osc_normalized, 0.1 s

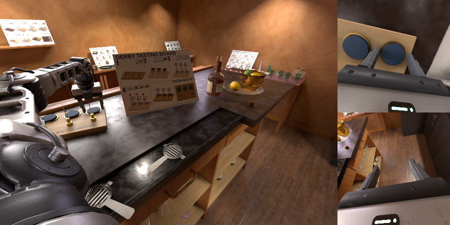R 530 -232 247, 84 12 -53, 14 -99 0, 76. L 256 777 41, 6 16 -99, 94 -34 0, 69. Base. Head 48 30. Camera 101 67 381, 58 64 -50, 74 -67 0

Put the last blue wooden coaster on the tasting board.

[0.000, 0.000, 0.000, 0.000, 0.000, 0.000, -0.39, 0.000, 0.000, 0.000, 0.000, 0.000, 0.000, -0.26, 0.000, 0.000, 0.000, 0.000, 0.000]
